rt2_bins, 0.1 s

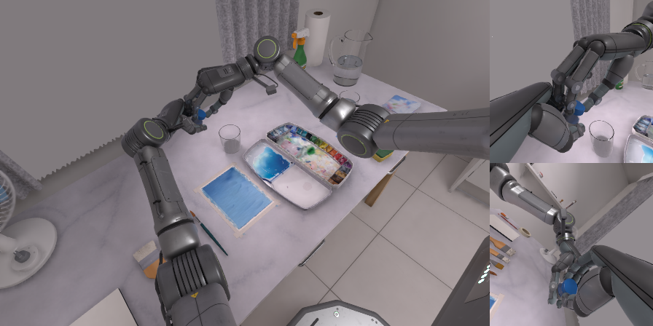R 793 -90 239, 32 45 -83, 14 84 52, 28, tips 17 34 147, 28 79 149, 7 81 149, -12 51 67, -26 49 60. L 812 -80 187, 2 -57 -82, -85 42 -31, 0, tips 31 -41 145, 20 -61 145, 8 -55 72, -12 -51 66, -26 -50 60. Camera 246 181 728, 50 -38 -78, -66 -75 -6

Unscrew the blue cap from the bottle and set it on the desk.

0 129 128 129 115 113 156 227 128 128 128 128 128 128 128 128 128 128 128 128 128 128 128 128 128 128 128 128 128 255 128 128 128 128 128 128 128 128 128 128 128 128 128 128 128
